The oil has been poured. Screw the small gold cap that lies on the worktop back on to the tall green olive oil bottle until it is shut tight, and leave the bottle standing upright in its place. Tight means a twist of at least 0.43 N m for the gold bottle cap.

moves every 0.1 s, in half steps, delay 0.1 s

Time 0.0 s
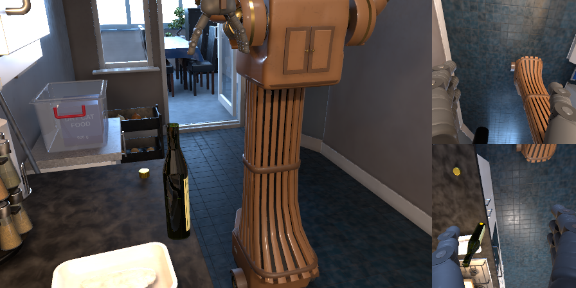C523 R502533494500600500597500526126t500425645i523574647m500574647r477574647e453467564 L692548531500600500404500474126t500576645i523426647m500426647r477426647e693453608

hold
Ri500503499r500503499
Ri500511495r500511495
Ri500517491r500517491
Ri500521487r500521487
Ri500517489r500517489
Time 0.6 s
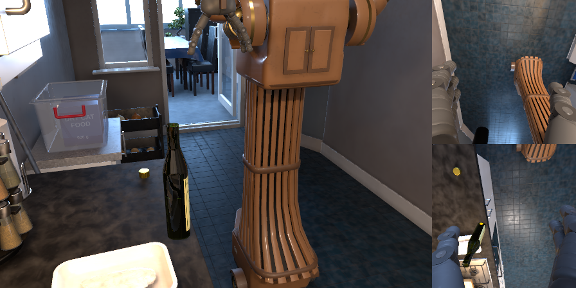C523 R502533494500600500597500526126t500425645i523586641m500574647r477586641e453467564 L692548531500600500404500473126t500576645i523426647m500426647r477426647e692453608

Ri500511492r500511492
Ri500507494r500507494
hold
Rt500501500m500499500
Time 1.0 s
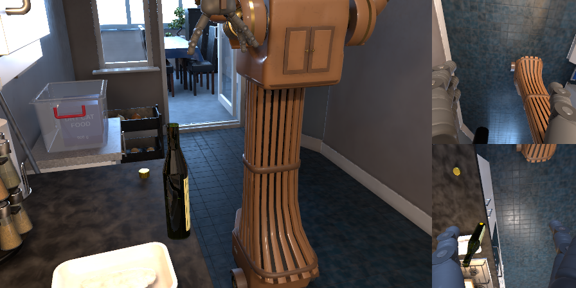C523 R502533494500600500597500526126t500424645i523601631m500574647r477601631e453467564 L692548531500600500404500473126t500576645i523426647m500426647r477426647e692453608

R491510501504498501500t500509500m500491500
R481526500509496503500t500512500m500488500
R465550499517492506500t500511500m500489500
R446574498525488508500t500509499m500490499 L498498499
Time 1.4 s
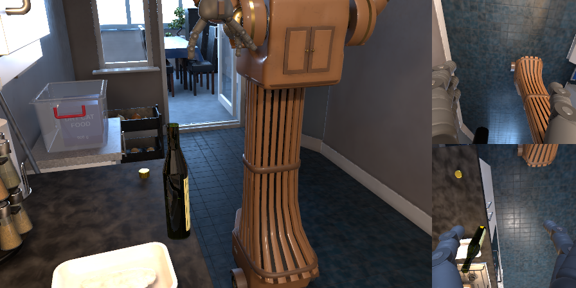C523 R499537494498600505596500528112t500434646i523602629m500563647r477602629e451470561 L692548531500600500404500473126t500576645i523426647m500426647r477426647e692453608

R433590498530486510500t500507499m500489499
R429596499533484513500t500506500m500489500
R429598499533484515500t500507500m500488500
R432596502532484517500t500507500m500487500 L503500503
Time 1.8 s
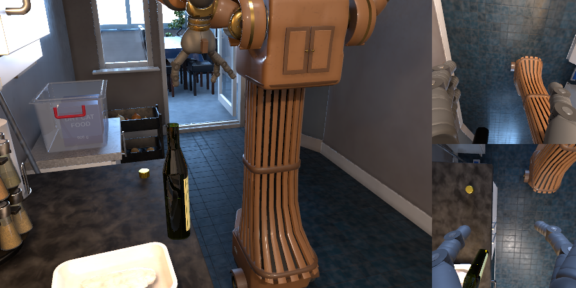C523 R485557494489596527592499539092t500441645i523602629m500551647r477602629e444487550 L692548530500600500404500474126t500576645i523426647m500426647r477426647e693453608

R434592507530484517500t500508500m500488500 L504500508
R437586506528486516500t500509500m500488500 L501498504
R434588503523488514500t500509500m500495500 L496500499
R430594500t500509500m500495500 L496500492
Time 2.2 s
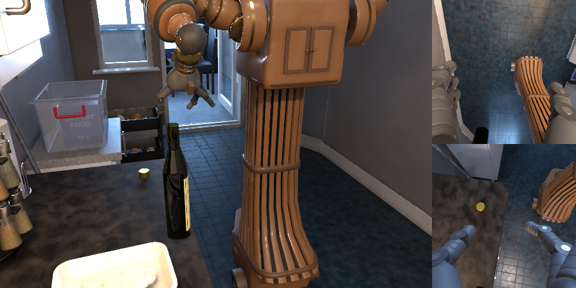C523 R470577495475585547587499549069t500450645i523602629m500536647r477602629e450489538 L693548532500600500404500473126t500576645i523426647m500426647r477426647e693453609

R428598501501498503500t500509500
R428598507t500509500
R434596509t500506500m500499500 L499496508
R444590509t500505499i500499501m500490498r500499501 L504500506
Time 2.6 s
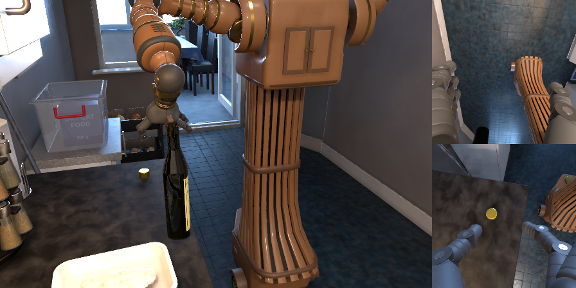C523 R454599496473583549587499550057t500459645i523602629m500534647r477602629e447500535 L691548531500600500404500474126t500576645i523426647m500426647r477426647e692452608

R454582505t500501500i500501500m500499500r500501500
R465570505t500504499i500500501m500495499r500500501
R475554506t500503500m500504501
R482538509t500503500i500499501r500499501
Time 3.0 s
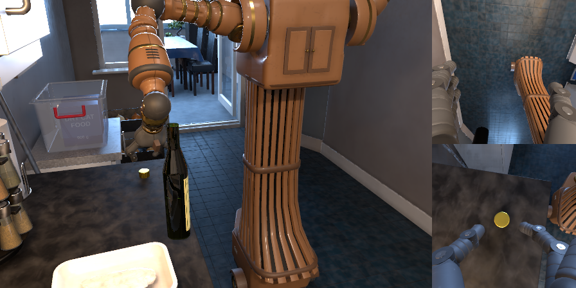C523 R445615498472583549586500550050t500462645i523603629m500529646r477603629e450505529 L693548531500600500404500473126t500576645i523426647m500426647r477426647e693453609

R491522508
R498508506i500501499m500502500r500501499
hold
hold
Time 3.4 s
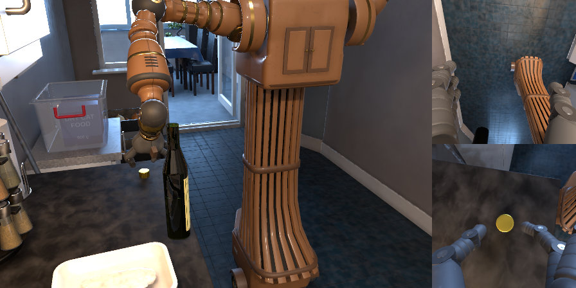C523 R442621499472583548586500550050t500465645i523601630m500532647r477601630e451507526 L692548531500600500404500473126t500576645i523426647m500426647r477426647e692452609

Ri500502498r500502498 L500500500
R499506504t500501500i500502498r500502498
R497524509t500506499i500501499m500490498r500501499
R494538511t500502500i500502498m500498500r500502498
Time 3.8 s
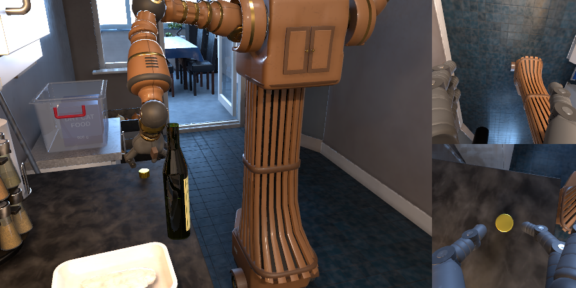C523 R443621499472583548586500550050t500465645i523601631m500533647r477601631e451507526 L692548531500600500404500473126t500576645i523426647m500426647r477426647e692453609

R495540509501500503500t500505499i500501499m500493499r500501499
R496532507t500515496i500499501m500480494r500499501
R498522506t500502500i500502498m500498500r500502498
R499514504t500498501i500503497m500506502r500503497 L499498502
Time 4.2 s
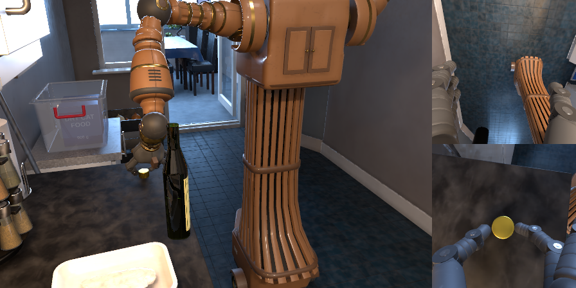C523 R442630501471582549586500550029t500473643i523600632m500520644r477600632e456509520 L692548531500600500404500474126t500576645i523426647m500426647r477426647e692453608

R499506504t500495502m500511503
R497502503i500504497m500507501r500504497
Rt500499500m500502500
R500498500i500502498r500502498
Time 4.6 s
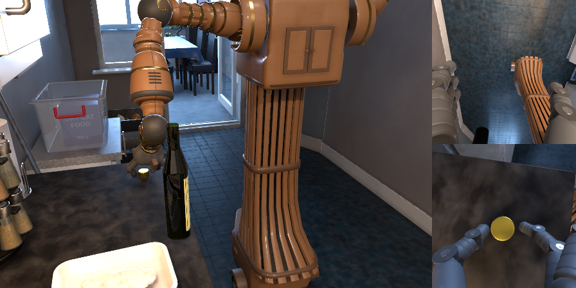C523 R441631502471583549586500550042t500470645i523600631m500529647r477600631e456510519 L692548531500600500404500473126t500576645i523426647m500426647r477426647e693453609

Rt500505500m500495500
R501500498
Rm500495500
Rt500505500m500495500
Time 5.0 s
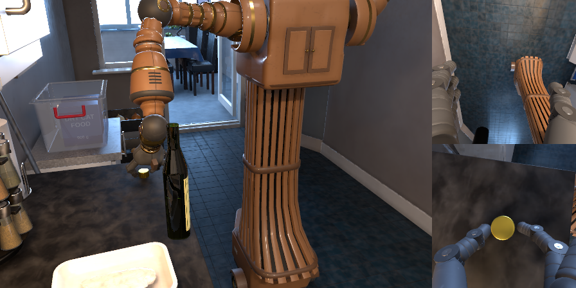C523 R441631502471582549586500550036t500473645i523602629m500526646r477602629e457510519 L692548531500600500404500474126t500576645i523426647m500426647r477426647e692452608

Rt500505500m500495500
R501498503t500505500m500495500
R503498499t500508498i500499501m500488496r500499501
Rt500518493i500494505m500472488r500494505
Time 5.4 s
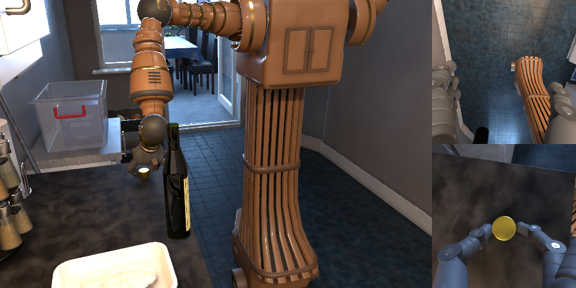C523 R441631502471583549586500550030t500476645i523602629m500524647r477602629e456510519 L692548531500600500404500473126t500576645i523426647m500426647r477426647e693453608

Rt500527488m500460478
Rt500527488i500494505r500494505
Rt500528487i500494505m500460478r500494505
Ri500493505m500460479r500493505
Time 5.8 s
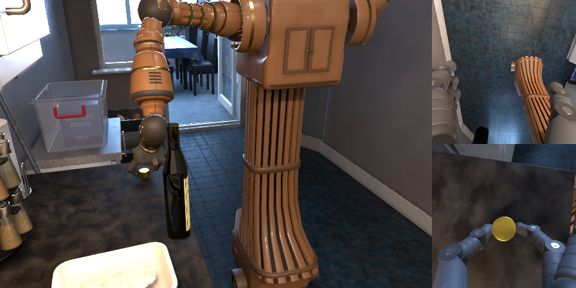C523 R441631502471583549586500551027t500477645i523596634m500522646r477596634e457510518 L692548531500600500404500473126t500576645i523426647m500426647r477426647e693453609

Ri500493505r500493505
hold
Rt500527488i500494503r500493504
hold
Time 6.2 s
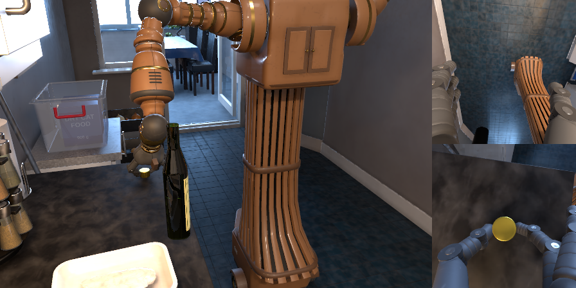C523 R442631502471583549586500551027t500478644i523589640m500522646r477592638e457510518 L693548531500600500404500473126t500576645i523426647m500426647r477426647e693453609

R497500501500500500500i500496502r500494504
R501488496500492500500i500494503r500493504
R508470488500480500500
R519446475499466502500
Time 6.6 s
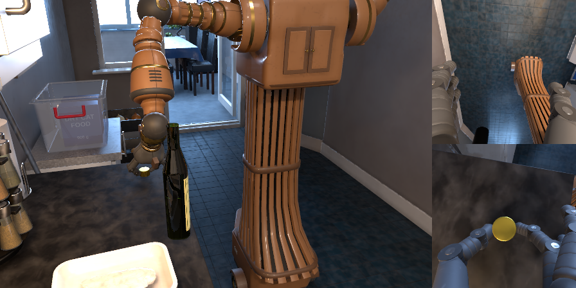C523 R442629501470583547584500554027t500478644i523582643m500522646r477585642e456509519 L692548531500600500404500474126t500576645i523426647m500426647r477426647e693453608

R529428463499454502500i500496502r500496502
R539418454500444500500
R543416449500440500500 L501498504
R545418443500440500500i500499500r500497501
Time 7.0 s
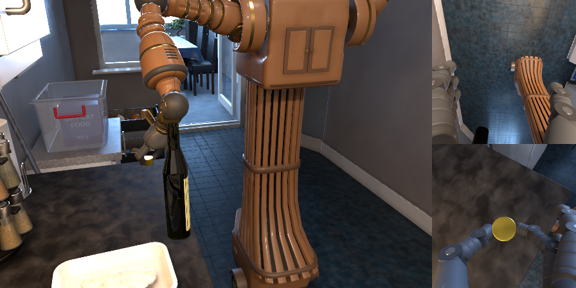C523 R449613492454583532558500581027t500478644i523578645m500522646r477581644e453502525 L692548532500600500404500473126t500576645i523426647m500426647r477426647e693453609

R543422441500440500500
R544424439500440500500
R546424440500440500500 L499500497
R546422440500438500500
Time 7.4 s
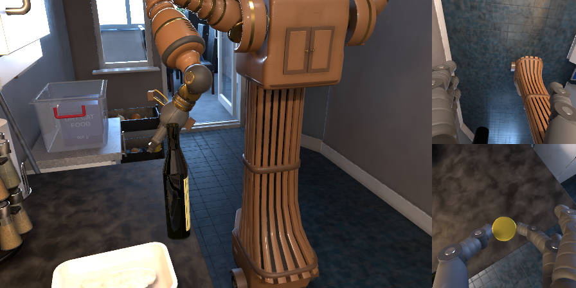C523 R458596477445583509515500599027t500478644i523577645m500522646r477578645e456491526 L692548531500600500404500474126t500576645i523426647m500426647r477426647e692452608

R545424441500438500500
R548424440500440500500 L501498504
R546424438498440499500
R545426437499440497500 L500500500
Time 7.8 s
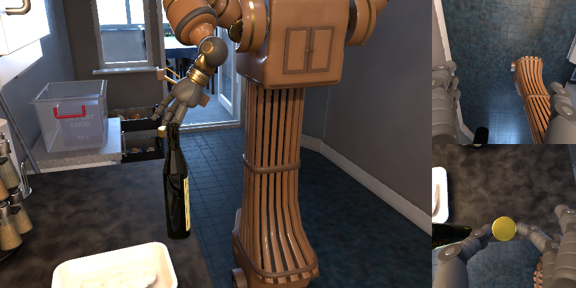C523 R469579463446583483469500595027t500478644i523577645m500522646r477578645e461479529 L692548531500600500404500473126t500576645i523426647m500426647r477426647e692452608

R542426438501440498500
R541428442500442500500
R537432447498444499500
R532442454498452499500
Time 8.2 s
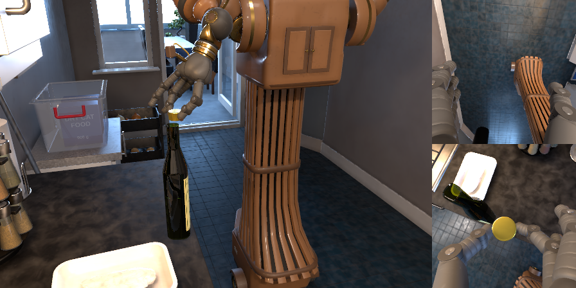C523 R478563450460583461431500572027t500478644i523577645m500522646r477578645e464471534 L692548531500600500404500474126t500576645i523426647m500426647r477426647e692453608

R528454461500462500500
R520468471500474500500
R513480481500484500500
R505490491499492497500
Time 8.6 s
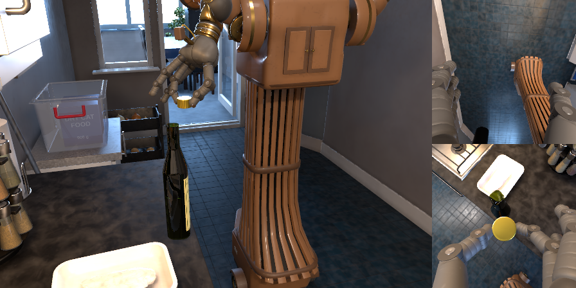C523 R484554442470583452415499552027t500478644i523577645m500522646r477578645e466466537 L692548531500600500404500473126t500576645i523426647m500426647r477426647e693453609

R501496498499496497500
R497498503 L497498501
hold
R498500499
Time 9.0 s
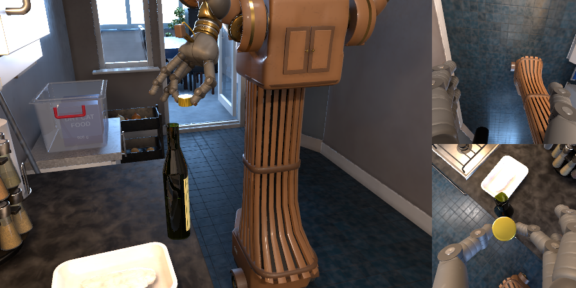C523 R484553441473583451413501549027t500478644i523577645m500522646r477578645e465466538 L692548531500600500404500473126t500576645i523426647m500426647r477426647e693453609

R496502492501500498500
R492506487500500494500
R485508482501502492500 L500500500
R482508479501500492500
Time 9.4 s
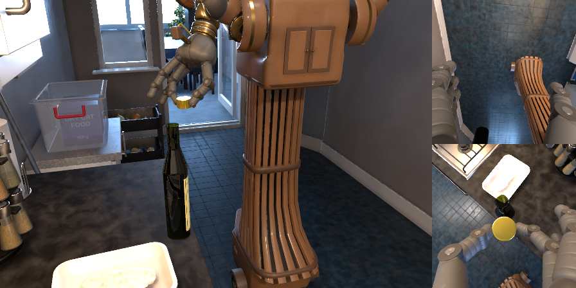C523 R483554439475584451413503550027t500478644i523577645m500522646r477578645e464468537 L692548531500600500404500473126t500576645i523426647m500426647r477426647e692453609

R482508477501500490500
R484508478499500489500
R484508478499500491500
R484508478499500491500
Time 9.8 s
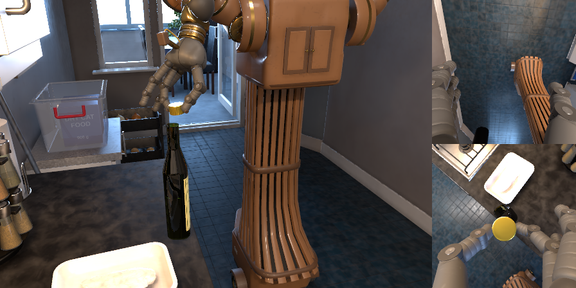C523 R479556434481586452414509550027t500478644i523577645m500522646r477578645e463471536 L692548531500600500404500474126t500576645i523426647m500426647r477426647e693453608

R484508478501500490500
R484508478501500490500
R487506481501500492500
R493504489
